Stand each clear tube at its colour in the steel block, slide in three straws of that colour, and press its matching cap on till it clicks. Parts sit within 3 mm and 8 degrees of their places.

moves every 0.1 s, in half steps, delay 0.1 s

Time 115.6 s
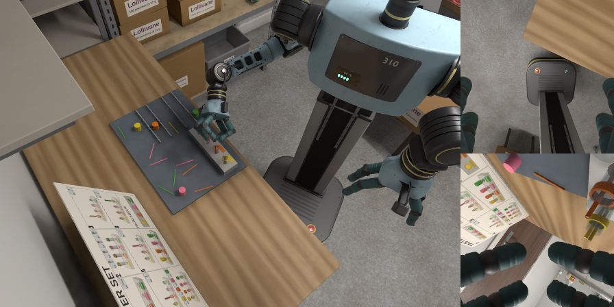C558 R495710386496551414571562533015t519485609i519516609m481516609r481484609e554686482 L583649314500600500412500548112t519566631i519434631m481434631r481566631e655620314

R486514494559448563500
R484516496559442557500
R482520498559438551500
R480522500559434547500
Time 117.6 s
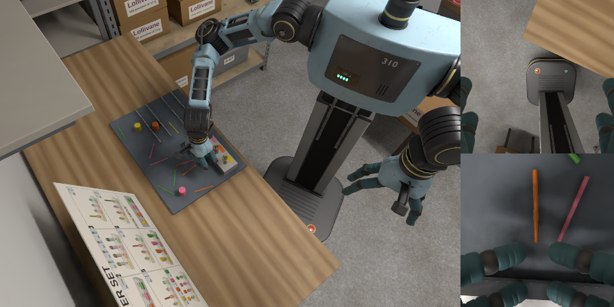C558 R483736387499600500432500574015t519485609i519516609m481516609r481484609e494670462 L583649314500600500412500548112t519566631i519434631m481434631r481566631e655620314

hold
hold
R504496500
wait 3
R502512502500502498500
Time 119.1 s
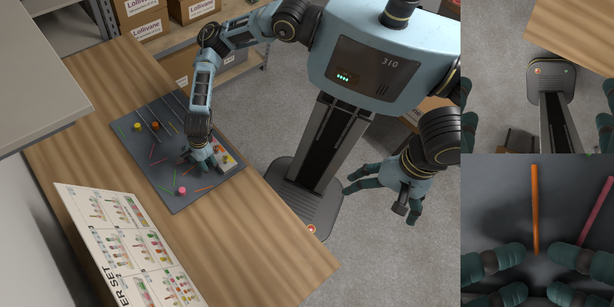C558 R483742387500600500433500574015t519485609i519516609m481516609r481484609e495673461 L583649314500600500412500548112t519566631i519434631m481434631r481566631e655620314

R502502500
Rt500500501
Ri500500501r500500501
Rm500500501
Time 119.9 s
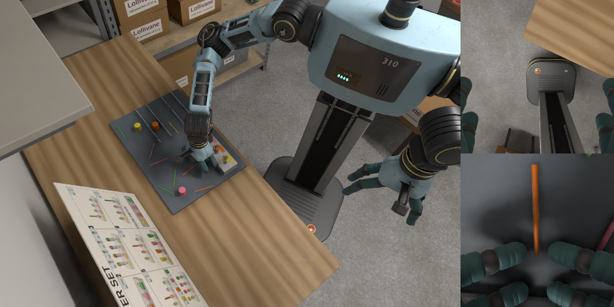C558 R483742387500600500433500574014t519485609i519515609m481515609r481485609e495673461 L583649314500600500412500548112t519566631i519434631m481434631r481566631e655620314

Rt500505500i500495500m500495500
Rt500505500i500495500m500495500r500505500
Rt500505500i500495500m500495500r500505500
Rt500505500i500495500
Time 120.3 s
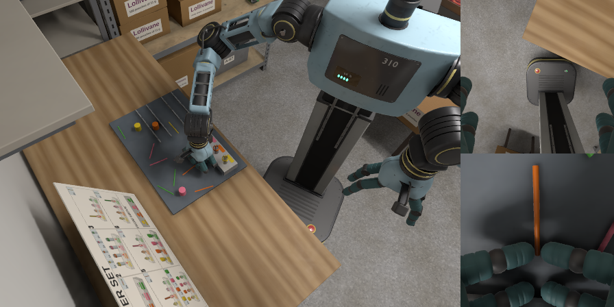C558 R483742387500600500433500574001t519492609i519509609m481509609r481491609e495673461 L583649314500600500412500548112t519566631i519434631m481434631r481566631e655620314

Rt500504500i500495500m500495500r500505500
R502502502t500501499i500498499m500498499r500502499
Rt500501499i500497498m500497498r500503498
Rt500503498i500496497m500496497r500504497
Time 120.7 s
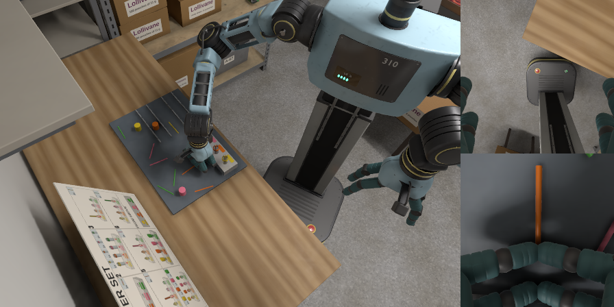C558 R483742387500600500433500574000t519495608i519507608m481507608r481494608e495673461 L583649314500600500412500548112t519566631i519434631m481434631r481566631e655620314

R502500502t500503499
R502494502
R504482502
R504464500500502500500
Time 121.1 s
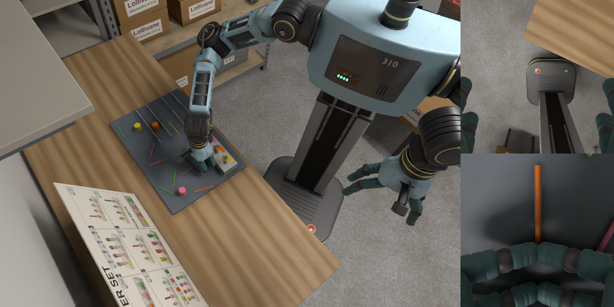C558 R483741387500600500433500574000t519495609i519506608m481506608r481494608e495672462 L583649314500600500412500548112t519566631i519434631m481434631r481566631e655620314

R512442494500518500500t500502498m500496497r500504497
R524422482500544500500t500503498i500495497m500495497r500505497e500506488
R538416470500572500500e508526474
R544420459500590500500t500503497i500494496m500494496r500506496
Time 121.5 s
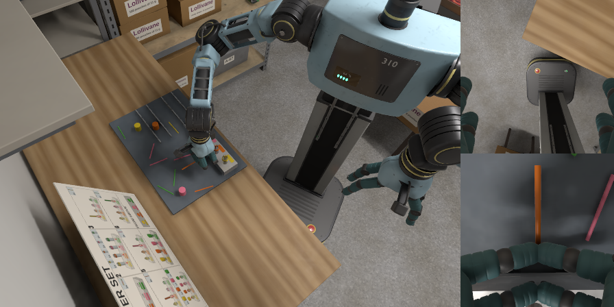C558 R486730384500600500449500586000t519496608i519506608m481506608r481494608e495672461 L583649315500600500412500548112t519566631i519434631m481434631r481566631e655620314

R541430454500598498500e503530448
R535442452500602498500t500504497i500493495m500493495r500507495e491512442
R527450452498602498500e479492446
R519456454494602498500t500505496i500492494m500492494r500508494e480488458
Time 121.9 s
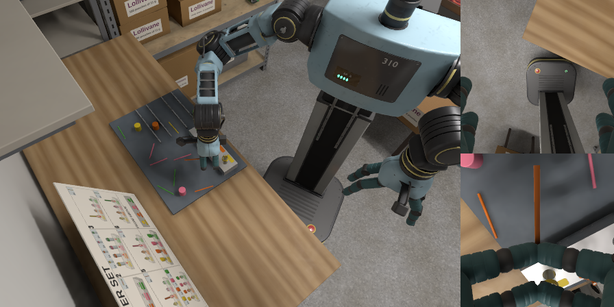C558 R492720376500600499504501600000t519495608i519506608m481506608r481495608e494675452 L583649314500600500412500548112t519566631i519434631m481434631r481566631e655620314

R512458458488600494500e484486474
R504458464478600490500t500506495i500491493m500491493r500509493
R498456470470596486500
R492454478464594482500t500507495i500490492m500490492r500510492
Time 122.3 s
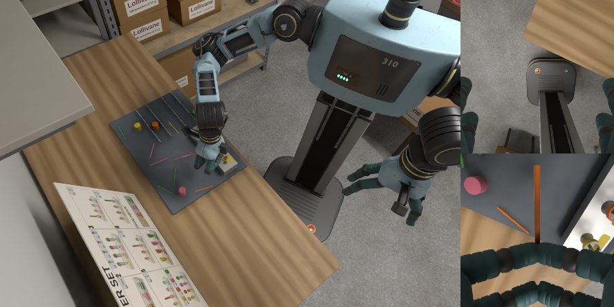C558 R493713369501599489558509581000t519495608i519506608m481505608r481495608e492674451 L583649314500600500412500548112t519566631i519434631m481434631r481566631e655620314

R488452486460590478500e529520544
R484450496456588473500t500507494i500489491m500489491r500511491e543528556
R484450508450582467500e565540567
R484452522444576463500t500508493i500488490m500488490r500512490e593554575
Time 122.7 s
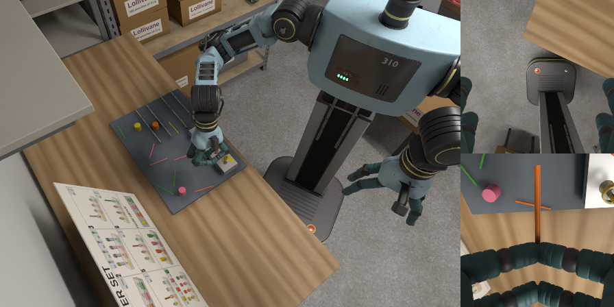C558 R491704367504593463591512539000t519496608i519506608m481505608r481495608e499678459 L583649314500600500412500548112t519566631i519434631m481434631r481566631e655620314

R492454538436562461500e633564582
R507458556424542465500t500509493i500487489m500487489r500513489e681566588
R519466572412524475500e723552581
R529476584406514485500t500509492i500486488m500486488r500514488e747530561
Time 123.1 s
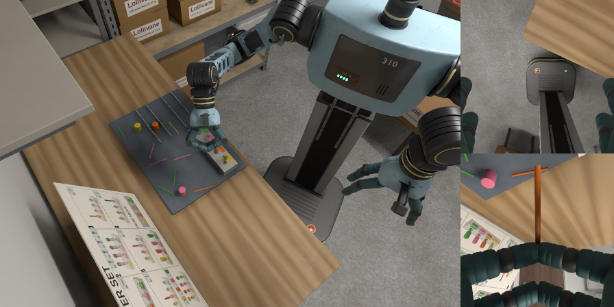C558 R492696373507568427600500510000t519496608i519506608m481505608r481495608e525689473 L583649314500600500412500548112t519566631i519434631m481434631r481566631e655620314

R529492588402508491500e740512523
R525510588404506495500t500510491i500485486m500485487r500515487e706502484
R519524576412506497500e650504458
R513532558430506499500
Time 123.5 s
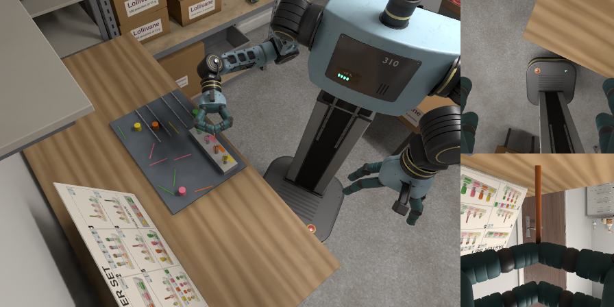C558 R496696387507521402600498507000t519496608i519506608m481505608r481495608e560690474 L583649314500600500412500548112t519566631i519434631m481434631r481566631e655620314

R508532536452504501500
R504528520
R504522508
R502512504
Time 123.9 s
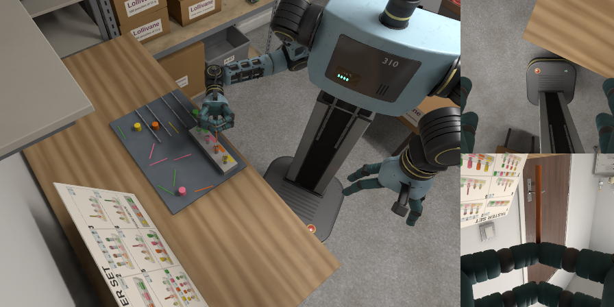C558 R497700391505500400600500505000t519496608i519506609m481505608r481495608e567691469 L583649314500600500412500548112t519566631i519434631m481434631r481566631e655620314

hold
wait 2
R500502502
R500504506
R498506508
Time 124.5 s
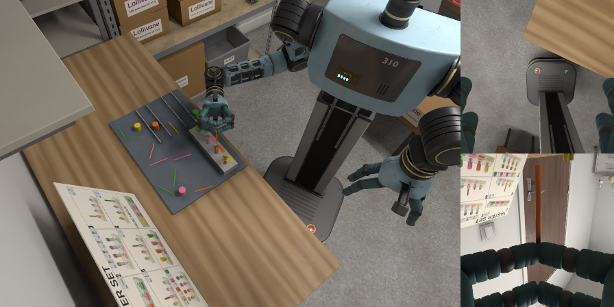C558 R497701391505500400600500505000t519496608i519506609m481505608r481495608e566692469 L583649314500600500412500548112t519566631i519434631m481434631r481566631e655620314

R498510508
R498512506
R500514502
R500514500
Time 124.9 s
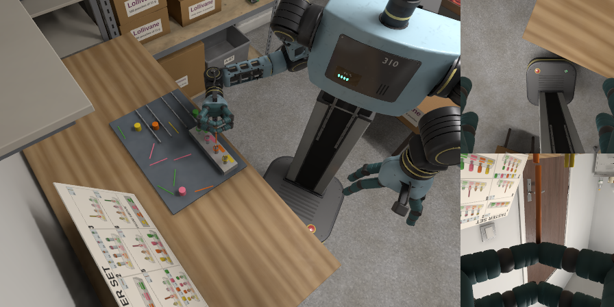C558 R496703392505500400600500505000t519496608i519506609m481505608r481495608e566692469 L583649314500600500412500548112t519566631i519434631m481434631r481566631e655620314

R502512498
R502514498
R502514500
R502514502
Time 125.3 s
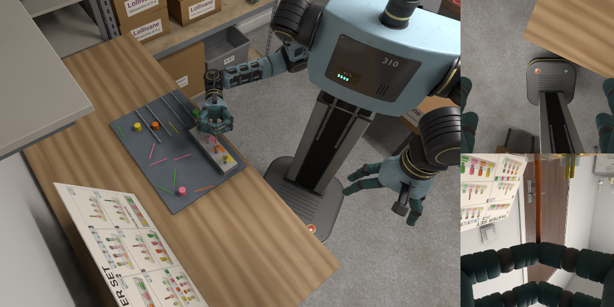C558 R496705392505500400600500505000t519496608i519506609m481505608r481495608e566692468 L583649314500600500412500548112t519566631i519434631m481434631r481566631e655620314

R500514502
R500514502
R500514502
R502514502
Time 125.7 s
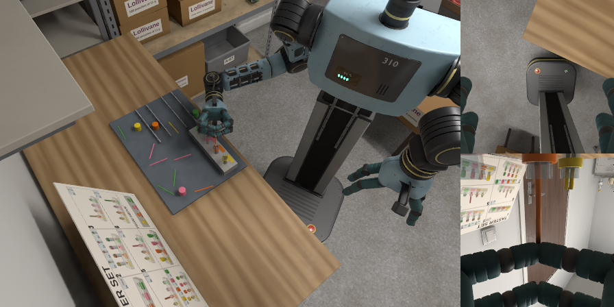C558 R496708392505500400600500505000t519496608i519506609m481505608r481495608e565693468 L583649314500600500412500548112t519566631i519434631m481434631r481566631e655620314

R502514502
R500514502
R500514502
R500514502
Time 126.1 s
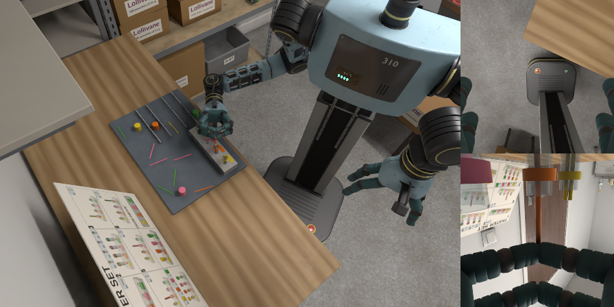C558 R496710392505500400600500505000t519496608i519506609m481505608r481495608e565693468 L583649314500600500412500548112t519566631i519434631m481434631r481566631e655620314

R500514504
R500512504
R502512502
R502510502
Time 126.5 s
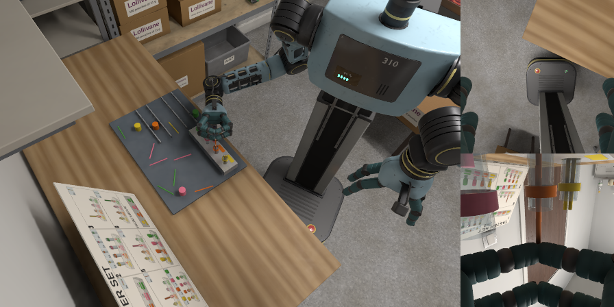C558 R496713392505500400600500505000t519496608i519506609m481505608r481495608e564693467 L583649314500600500412500548112t519566631i519434631m481434631r481566631e655620314

hold
hold
hold
Rt500507495i500488490m500489491r500511491
Rt500502499i500496498m500497498r500503498
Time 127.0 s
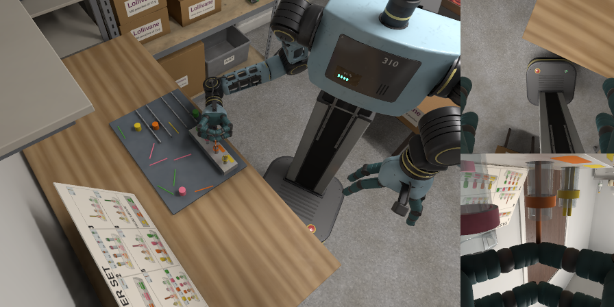C558 R496714392505500400600500505000t519496608i519506609m481506608r481495608e564693467 L583649314500600500412500548112t519566631i519434631m481434631r481566631e655620314

Rt500499500i500501500m500501500r500499500
Rt500496500i500504500m500503500r500497500
Rt500493500i500506500m500505500r500495500
Rt500489500i500510500m500508500r500492500
Ri500507500
Rr500494500
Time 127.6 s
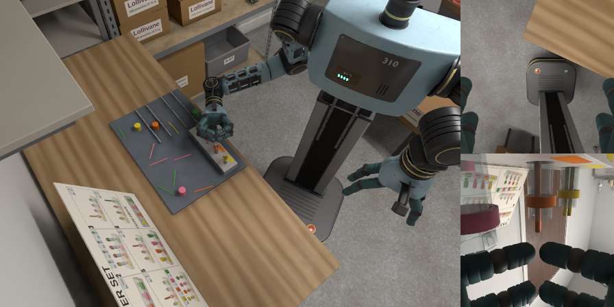C558 R496714392505500400600500505009t519487608i519512609m481512609r481489609e564693467 L583649314500600500412500548112t519566631i519434631m481434631r481566631e655620314

hold
hold
Rm500501500
R500496502t500500501
R500494502
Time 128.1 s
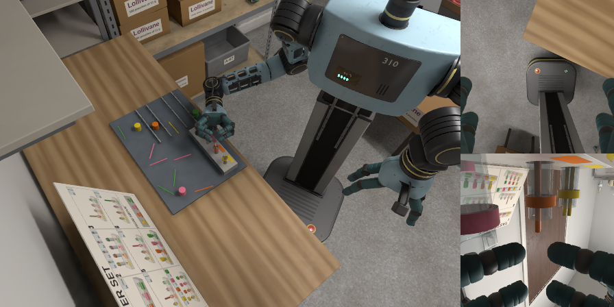C558 R496714392505500400600500505015t519484608i519515609m481515609r481484609e564693467 L583649314500600500412500548112t519566631i519434631m481434631r481566631e655620314

R500494502
R502494500
hold
hold
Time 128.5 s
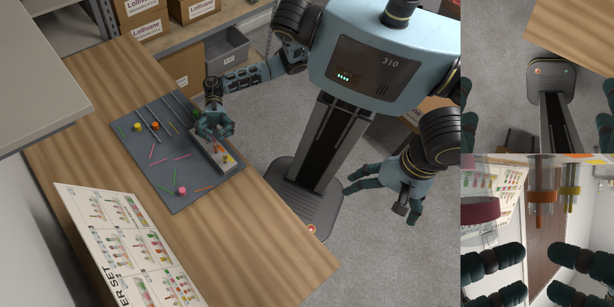C558 R496713392505500400600500505015t519484609i519515609m481516609r481484609e564693467 L583649314500600500412500548112t519566631i519434631m481434631r481566631e655620314

hold
R500492502
R500484502500500498500
R498480496508500492500
R496480486520500484500
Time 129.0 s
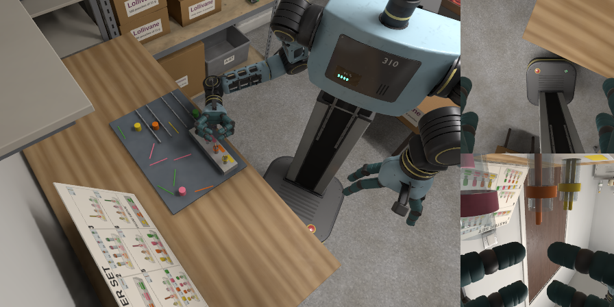C558 R496711392505501400600499505015t519484609i519515609m481516609r481484609e564693468 L583649314500600500412500548112t519566631i519434631m481434631r481566631e655620314

R490486474536502472500e478490528
R486490464550506461500e460490534
R481494456556510457500
R479496456556514457500
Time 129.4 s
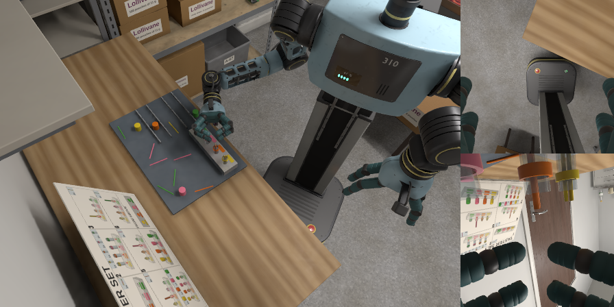C558 R494710387506521402598481502015t519484609i519515609m481516609r481484609e559691473 L583649314500600500412500548112t519566631i519434631m481434631r481566631e655620314

R481500456554518459500
R481504456554522461500
R481506456554526463500
R479508456556528463500e400510469
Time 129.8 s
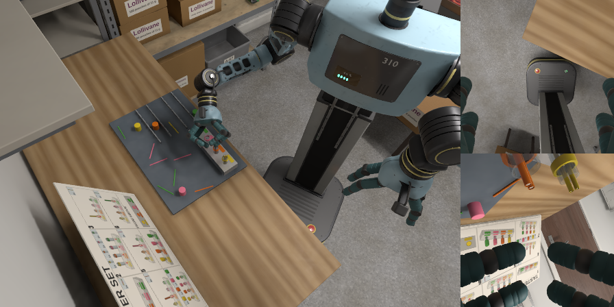C558 R491711379505549413591461483015t519484609i519515609m481516609r481484609e544691476 L583649314500600500412500548112t519566631i519434631m481434631r481566631e655620314

R477512454560534463500
R475518450566540463500
R473522448570548465500
R473526448574554469500
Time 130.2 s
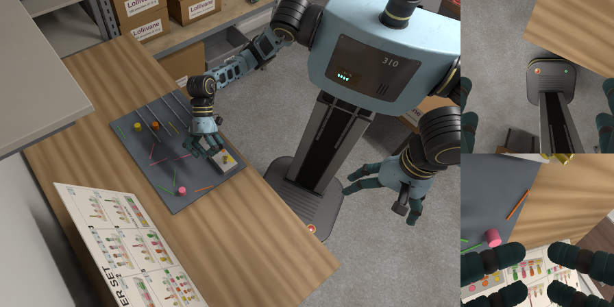C558 R487715371505575434575454453015t519484609i519515609m481516609r481484609e526693465 L583649314500600500412500548112t519566631i519434631m481434631r481566631e655620314

R473530450576558475500
R475536452576562479500e391472373
R477546456572562487500e405462377
R478554462566560493500e425456385
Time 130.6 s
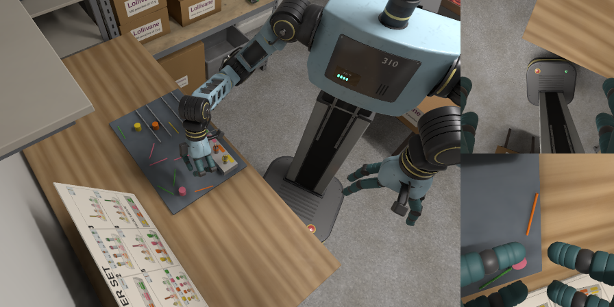C558 R483721363503596471546473416015t519484609i519515609m481516609r481484609e508690445 L583649314500600500412500548112t519566631i519434631m481434631r481566631e655620314

R482560472550546497500e459470406
R488562482532530502500
R496552490516516502500
R502536496
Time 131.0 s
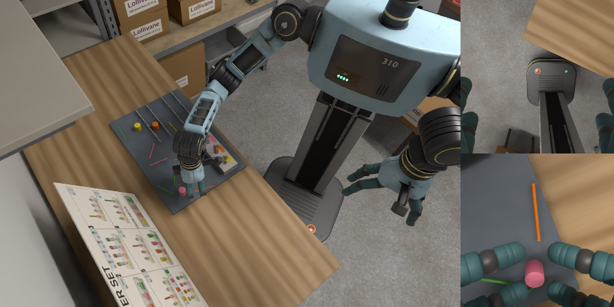C558 R479732359500600499523499403015t519484609i519515609m481516609r481484609e503686432 L583649314500600500412500548112t519566631i519434631m481434631r481566631e655620314

hold
R504508500
hold
hold
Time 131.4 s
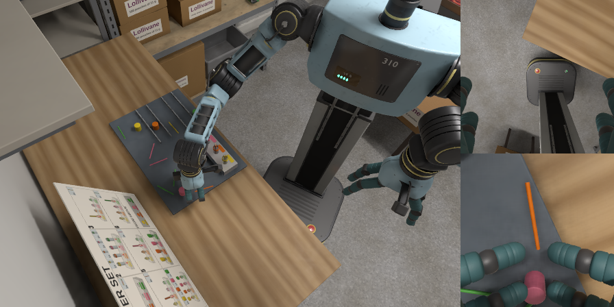C558 R480735359500600500521500402015t519484609i519515609m481516609r481484609e504687431 L583649314500600500412500548112t519566631i519434631m481434631r481566631e655620314

hold
R502498502
R502504502
R500518504
R500528504
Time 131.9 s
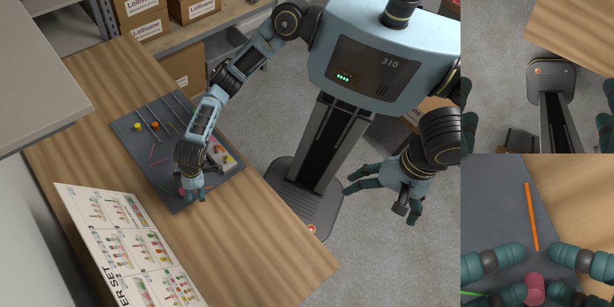C558 R480736359500600500521500402015t519484609i519515609m481516609r481484609e504687431 L583649314500600500412500548112t519566631i519434631m481434631r481566631e655620314

R500530504
R502524502
R502518502
R502510500
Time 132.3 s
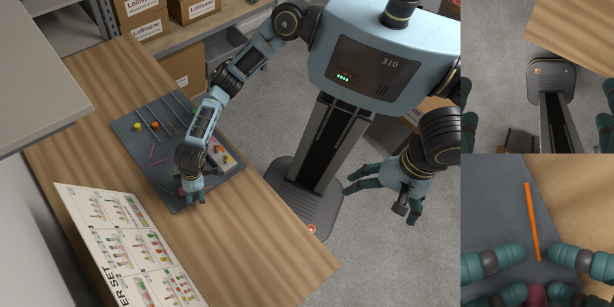C558 R480741359500600500521500402015t519484609i519515609m481516609r481484609e505688432 L583649314500600500412500548112t519566631i519434631m481434631r481566631e655620314

hold
hold
hold
R500502502t500501500
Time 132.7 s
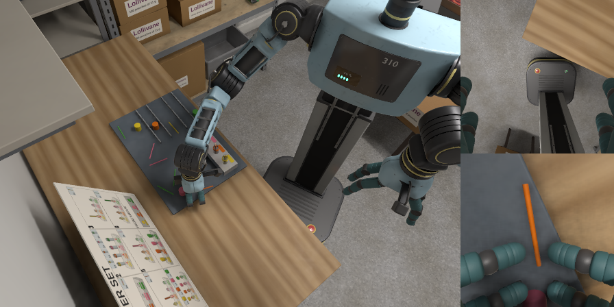C558 R480742359500600500521500402015t519484609i519515609m481516609r481484609e505688431 L583649314500600500412500548112t519566631i519434631m481434631r481566631e655620314

R500504502
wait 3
Rt500505501i500496501m500495501r500504501
hold
Ri500495500r500504500
Rt500505500i500495500m500495500r500505500
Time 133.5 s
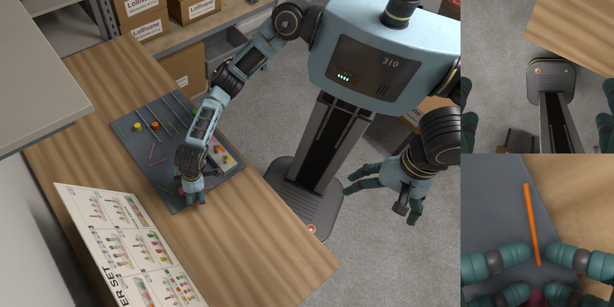C558 R479742359500600500521500402007t519489609i519512609m481512609r481487609e505688431 L583649314500600500412500548112t519566631i519434631m481434631r481566631e655620314

R502504502t500505500i500495500m500495500r500505500
Rt500505500i500495500m500495500r500505500
Rt500504500i500495500m500495500r500505500
Rt500500501i500499500m500499500r500501500
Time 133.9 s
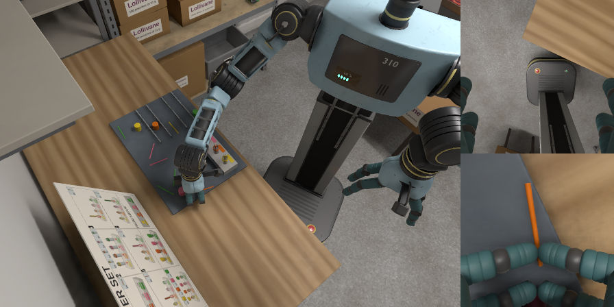C558 R480742359500600500521500402000t519494609i519507609m481507609r481493609e505688431 L583649314500600500412500548112t519566631i519434631m481434631r481566631e655620314

Rt500502499i500497498m500497498r500503498
hold
R500500502t500503499i500496498m500496498r500504498
R502494502t500502499r500504498
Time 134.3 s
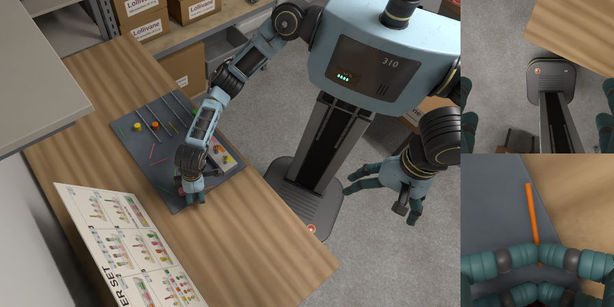C558 R480742359500600500521500402000t519495608i519506608m481506608r481493608e505688431 L583649314500600500412500548112t519566631i519434631m481434631r481566631e655620314

R502486502
R502476502t500502499
R500464504498500500500i500496497m500496497r500504497
R500452506494500500500
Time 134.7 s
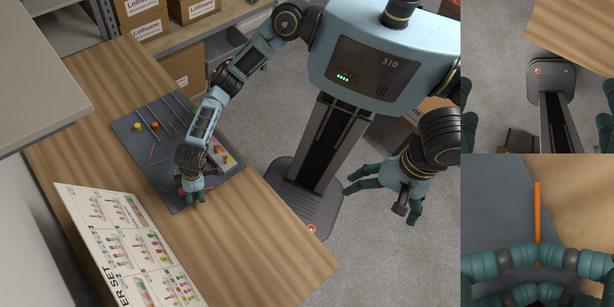C558 R480739359500600500521500402000t519495609i519506609m481506609r481494609e504687432 L583649314500600500412500548112t519566631i519434631m481434631r481566631e655620314

R502438512476500498500t500503497i500495496m500494496r500506496
R504422522448500495500t500504497i500494496
R504414534422500493500i500494495m500493495r500507495e534512640
R505418544408498493500i500493495e566516653
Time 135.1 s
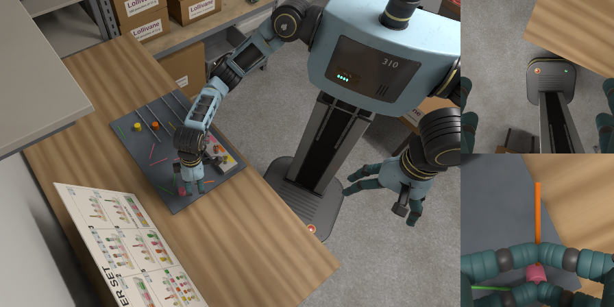C558 R480727361502597476521476405000t519495608i519506609m481505608r481494608e505688445 L583649314500600500412500548112t519566631i519434631m481434631r481566631e655620314

R503426548404494497500t500505497m500493495r500508495e596518645
R503436546404486505500t500505496i500492493m500492494r500508494e613516621
R503442544410480515500e617514593
R502448542416478525500t500505496i500490492m500491493r500509493
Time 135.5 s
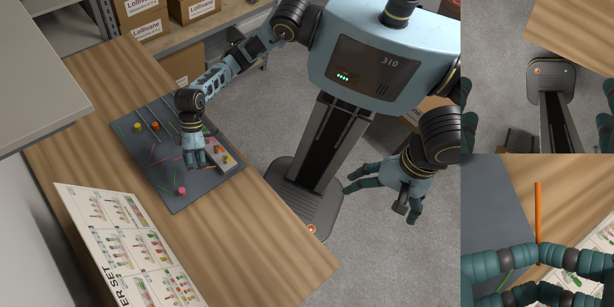C558 R481715367506571429527431433000t519495608i519506609m481505608r481494608e522691467 L583649315500600500412500548112t519566631i519434631m481434631r481566631e655620314

R504452542422478533500
R506456542428480539500t500506495i500489491m500490492r500510492
R511458546433482545500t500507495r500511492
R515460548435484549500t500507494i500488490m500489491r500511491
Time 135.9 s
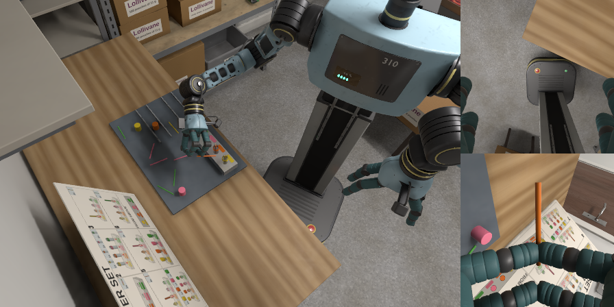C558 R482707373506537407549418470000t519495608i519506609m481505608r481495608e538692473 L583649314500600500412500548112t519566631i519434631m481434631r481566631e655620314

R521462552439486555500r500512490e590518477
R527466558441490565500t500508494i500487489m500488490
R535470560451492575500t500508493i500487488m500487489
R543478558463494584500i500486488r500513489
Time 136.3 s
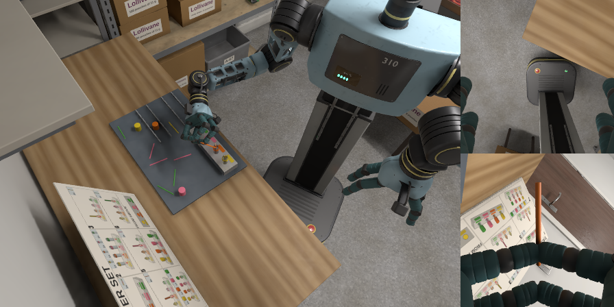C558 R486700382506508400577436499000t519495608i519506609m481505608r481495608e552694469 L583649314500600500412500548112t519566631i519434631m481434631r481566631e655620314

R549488553477496590500t500509493i500486487m500487488r500513488
R551500545485498592500i500485487m500486488r500514488
R546510535491498582500
R536518524495498564500t500510492i500484486m500485487r500515487
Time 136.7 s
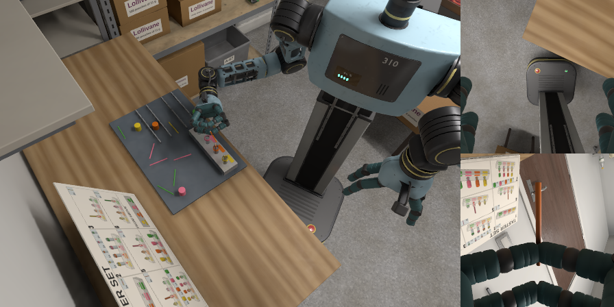C558 R494699390506500400598482505000t519495608i519506609m481505608r481495608e564693468 L583649314500600500412500548112t519566631i519434631m481434631r481566631e655620314

R524522514496498542500
R514520506
R506516502t500510491i500484484m500485486r500515486
hold
